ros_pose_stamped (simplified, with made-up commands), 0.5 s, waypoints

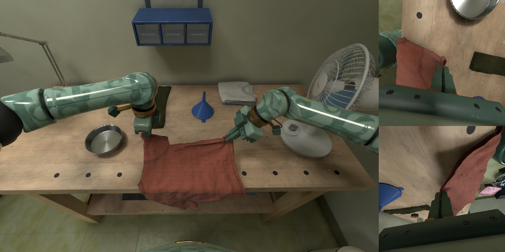R 465 -144 998, 4 50 -86, -100 0 -5, 3. L 469 147 1018, 5 10 -99, 100 0 5, 3. Base. Head 0 50. Camera 109 0 1490, 64 0 -77, 0 -100 0
right_pose: {position: {x: 0.4654, y: -0.1440, z: 0.9981}, orientation: {x: -0.687, y: 0.678, z: 0.166, w: 0.201}}
right_gripper: {position: 0.0029}
left_pose: {position: {x: 0.4692, y: 0.1475, z: 1.0180}, orientation: {x: -0.704, y: -0.708, z: -0.053, w: 0.020}}
left_gripper: {position: 0.0031}
base: {forward: 0.0000, left: 0.0000, turn_left: 0.000}
head: {pan: 0.001, tilt: 0.873}

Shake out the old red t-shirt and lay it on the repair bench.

right_pose: {position: {x: 0.4715, y: -0.1455, z: 0.9894}, orientation: {x: -0.687, y: 0.679, z: 0.164, w: 0.201}}
right_gripper: {position: 0.0051}
left_pose: {position: {x: 0.4749, y: 0.1469, z: 1.0117}, orientation: {x: -0.704, y: -0.708, z: -0.054, w: 0.018}}
left_gripper: {position: 0.0059}
base: {forward: 0.0000, left: -0.0002, turn_left: 0.000}
